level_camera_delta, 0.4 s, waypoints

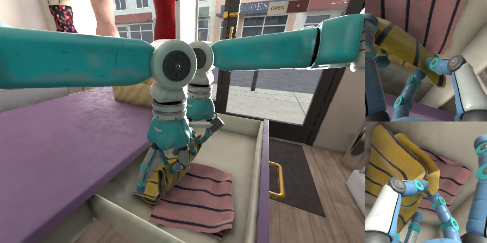R 39 240 375, -1 100 0, 73 1 -69, 0, tips 0 -6 120, 75 0 122, 0 6 120, -82 0 119. L -25 240 263, -2 100 2, 73 2 -69, 0, tips 0 7 121, 76 0 122, 0 -6 120, -75 0 122. Base. Head -12 26. Camera 1044, 0 44 90, 100 0 0

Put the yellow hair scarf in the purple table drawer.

R544544480488500487500t500518487i500500500m500474479r498500498 L543544480488500487500t500481486i500500500m500526478r499500500 B500500500 E500500
